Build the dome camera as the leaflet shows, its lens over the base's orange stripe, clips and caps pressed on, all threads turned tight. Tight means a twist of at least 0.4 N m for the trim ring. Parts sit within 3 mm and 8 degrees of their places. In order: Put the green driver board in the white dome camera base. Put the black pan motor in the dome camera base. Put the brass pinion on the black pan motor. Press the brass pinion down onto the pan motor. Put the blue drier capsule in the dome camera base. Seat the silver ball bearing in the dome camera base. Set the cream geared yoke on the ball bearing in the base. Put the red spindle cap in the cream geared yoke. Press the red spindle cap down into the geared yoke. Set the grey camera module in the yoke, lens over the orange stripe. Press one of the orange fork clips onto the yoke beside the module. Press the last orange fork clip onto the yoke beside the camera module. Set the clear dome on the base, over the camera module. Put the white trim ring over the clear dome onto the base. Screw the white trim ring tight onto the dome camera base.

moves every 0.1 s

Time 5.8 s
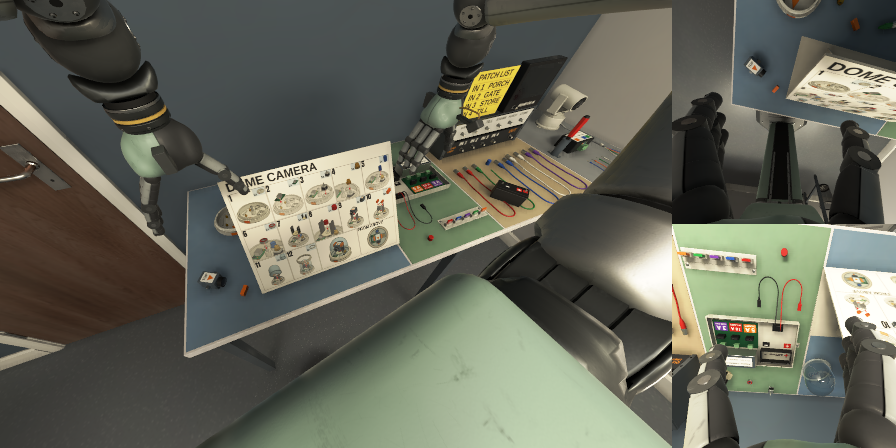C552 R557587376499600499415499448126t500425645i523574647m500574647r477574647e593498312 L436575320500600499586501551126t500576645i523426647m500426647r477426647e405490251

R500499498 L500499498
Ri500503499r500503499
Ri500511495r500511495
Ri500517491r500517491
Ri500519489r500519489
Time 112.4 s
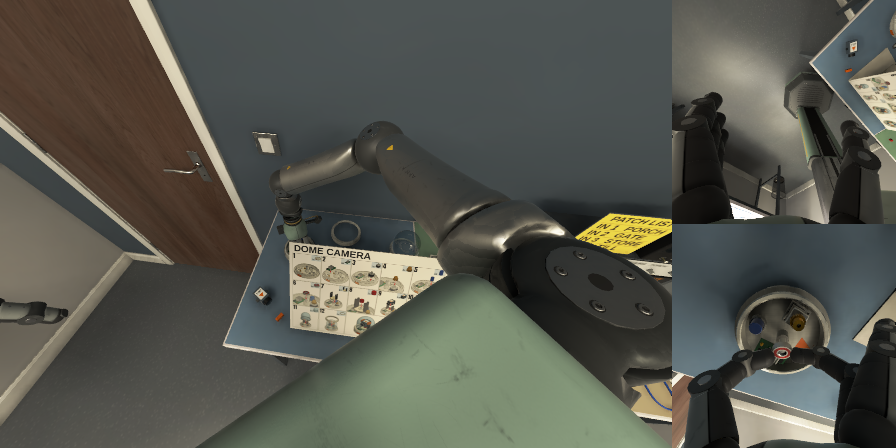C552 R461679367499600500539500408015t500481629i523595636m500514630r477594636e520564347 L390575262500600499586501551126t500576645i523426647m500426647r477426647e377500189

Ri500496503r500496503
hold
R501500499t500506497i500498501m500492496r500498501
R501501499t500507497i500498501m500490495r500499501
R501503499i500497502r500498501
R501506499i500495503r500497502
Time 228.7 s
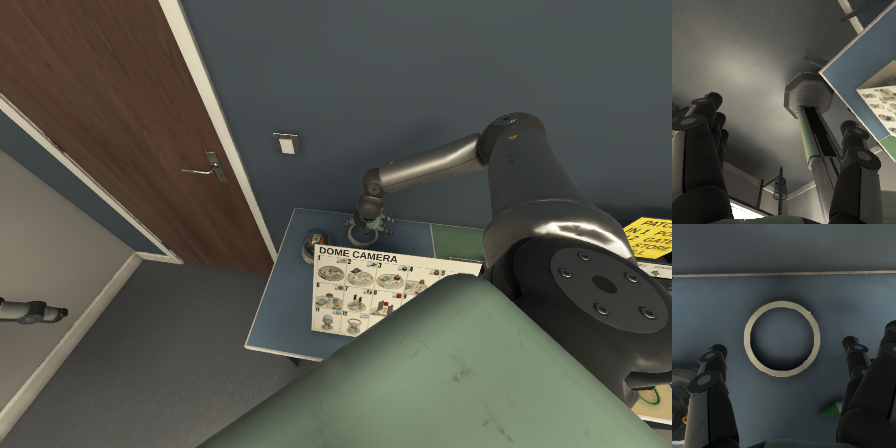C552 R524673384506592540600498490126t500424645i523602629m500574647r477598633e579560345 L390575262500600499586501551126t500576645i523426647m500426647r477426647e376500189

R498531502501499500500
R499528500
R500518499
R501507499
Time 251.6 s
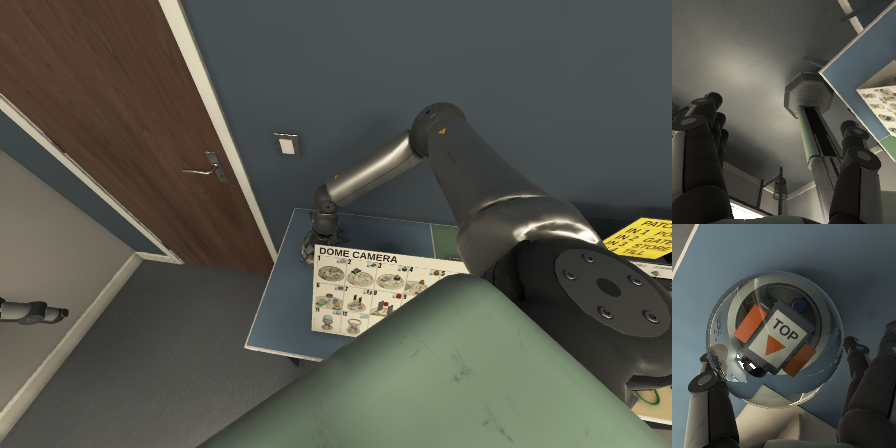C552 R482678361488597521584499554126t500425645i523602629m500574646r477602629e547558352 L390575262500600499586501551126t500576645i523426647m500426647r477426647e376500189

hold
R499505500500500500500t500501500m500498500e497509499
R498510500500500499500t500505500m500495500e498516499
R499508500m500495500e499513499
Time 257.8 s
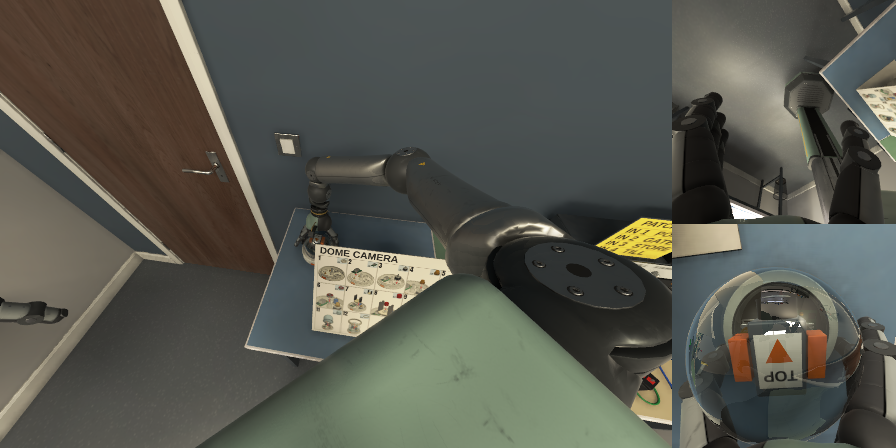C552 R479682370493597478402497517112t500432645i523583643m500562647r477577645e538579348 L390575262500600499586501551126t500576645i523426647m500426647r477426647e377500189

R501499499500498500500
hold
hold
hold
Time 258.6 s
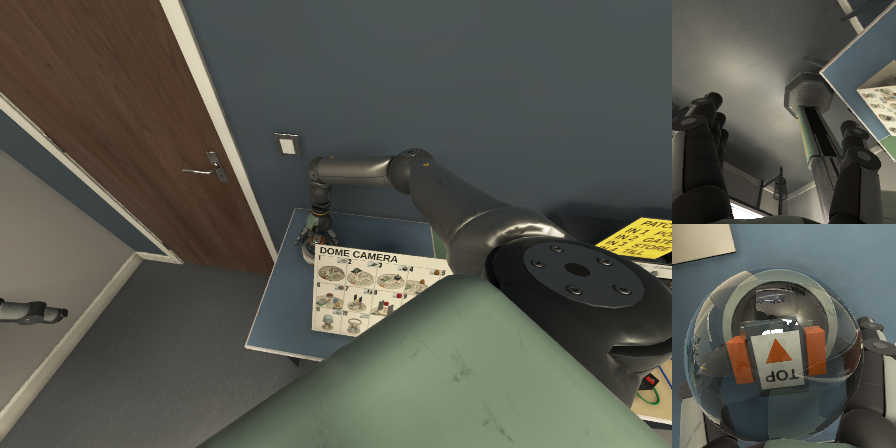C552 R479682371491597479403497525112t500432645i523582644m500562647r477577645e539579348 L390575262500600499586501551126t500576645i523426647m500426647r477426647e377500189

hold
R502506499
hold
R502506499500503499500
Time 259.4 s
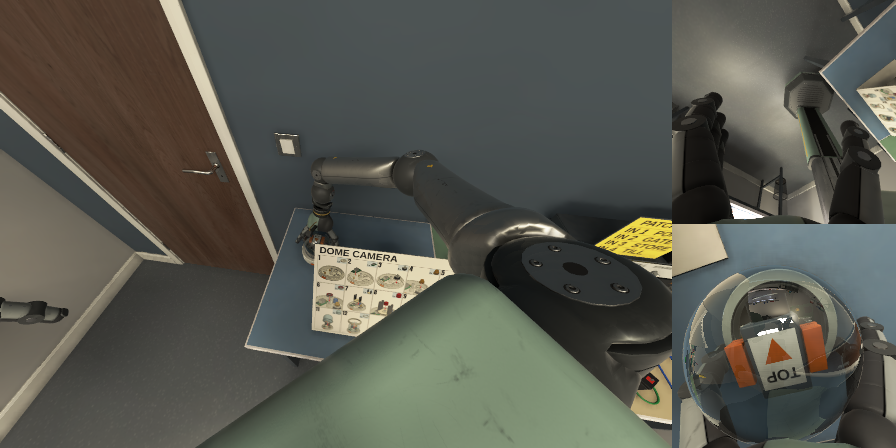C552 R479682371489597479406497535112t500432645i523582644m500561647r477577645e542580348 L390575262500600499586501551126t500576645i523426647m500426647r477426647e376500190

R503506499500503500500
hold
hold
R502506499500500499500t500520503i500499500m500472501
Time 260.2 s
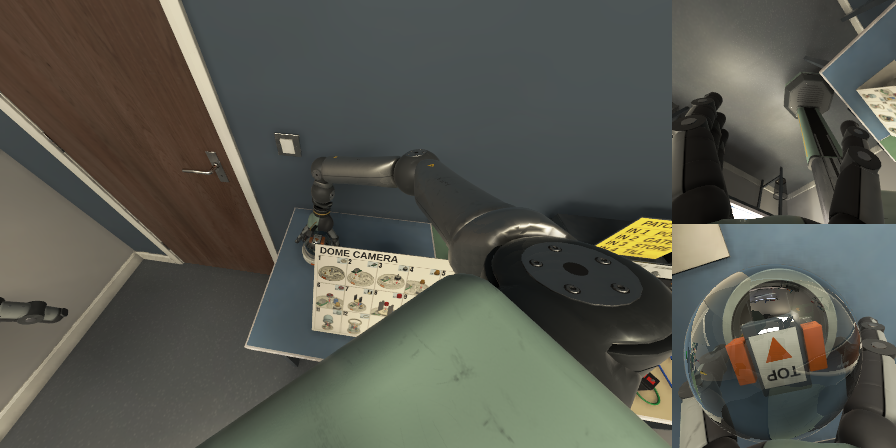C552 R480682370490597479405497532116t500430644i523585643m500563647r477577645e542580347 L390575262500600499586501551126t500576645i523426647m500426647r477426647e377500189

R502497499i500499500m500501500
R502497498t500498500i500499500m500503500
R502494498t500494500i500502498m500508500r500508496
R502484498t500494500i500515489m500509500r500514492
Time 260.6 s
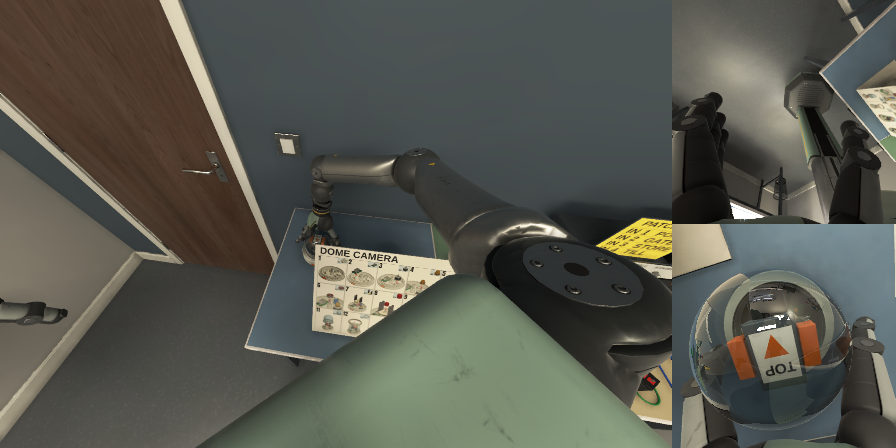C552 R480680370490597479406498533122t500427644i523582644m500567647r477578645e543579348 L390575261500600499586501551126t500576645i523426647m500426647r477426647e377500189

R501472499i500515489m500507500r500514492e507481505
R500461500t500500501i500518487r500513491e506469508
R500454500t500502501i500510492r500511492e505464508
R500453499i500506495r500509494e505464506
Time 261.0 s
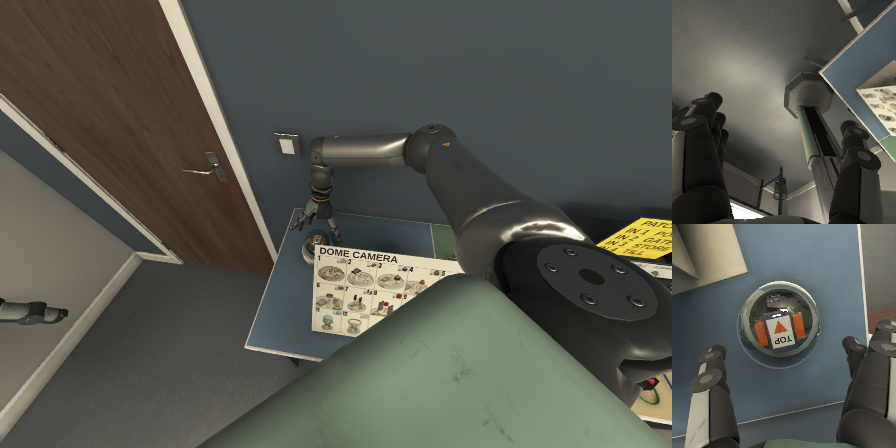C552 R480662370490597480405497533126t500423645i523598633m500574646r477596634e547567351 L390575262500600499586501551126t500576645i523426647m500426647r477426647e376500189

R499454499i500505496e503464504
R500461499i500504496r500505497e500470503
R501468500e500476500
R501483499i500502498e498487501
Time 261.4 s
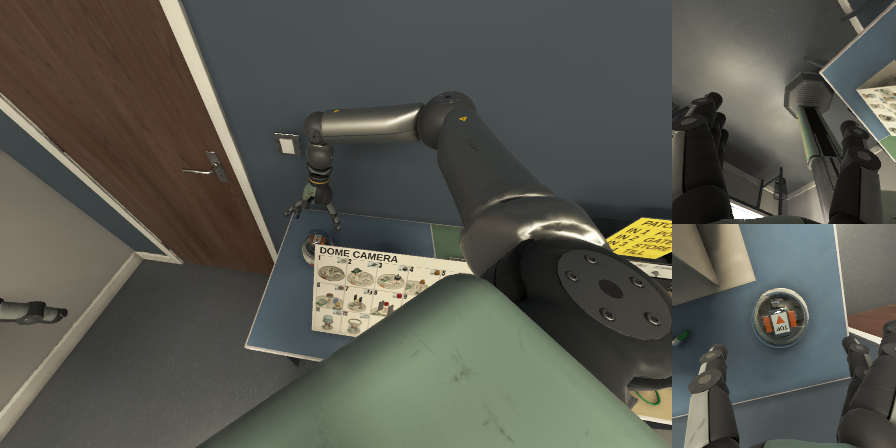C552 R480647370490597480405497532126t500424645i523601630m500574646r477601630e549553352 L390575262500600499586501551126t500576645i523426647m500426647r477426647e377500189

R501495499e496495500
hold
Rr500502498
hold
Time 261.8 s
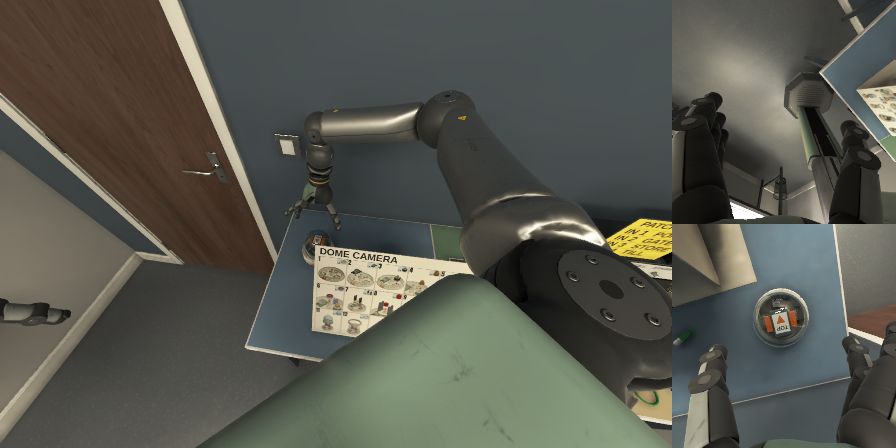C552 R480648370490597479405498532126t500425645i523603629m500574647r477601630e549553352 L390576262500600499586501551126t500576645i523426647m500426647r477426647e376500189

hold
hold
hold
hold
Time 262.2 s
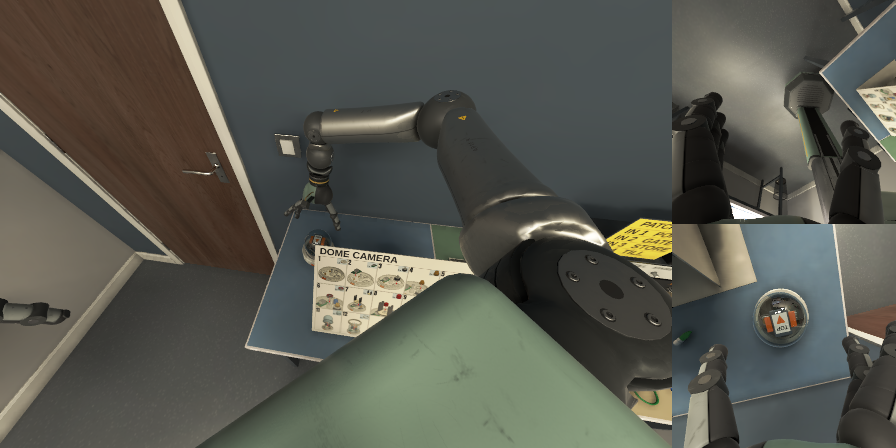C552 R480648370490597479405497532126t500425645i523603629m500574647r477601631e549553352 L390576262500600499586501551126t500576645i523426647m500426647r477426647e376500189

hold
hold
hold
hold
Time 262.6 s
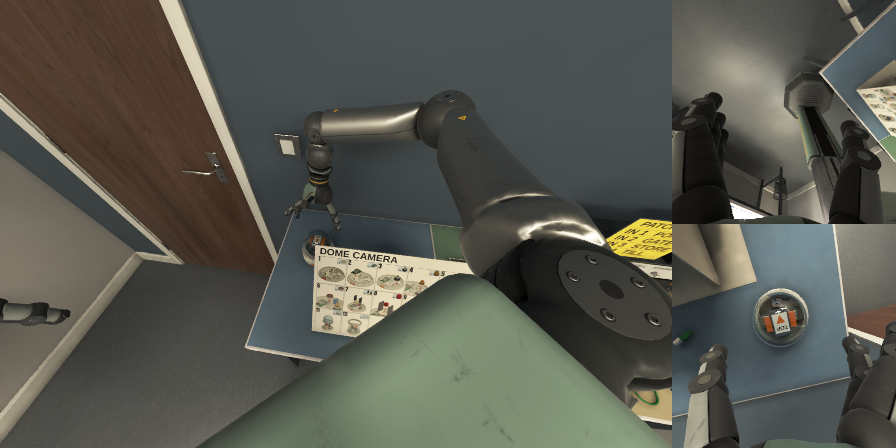C552 R480648370490597479405497532126t500425645i523603629m500574647r477601631e549553352 L390576262500600499586501551126t500576645i523426647m500426647r477426647e376500189

done
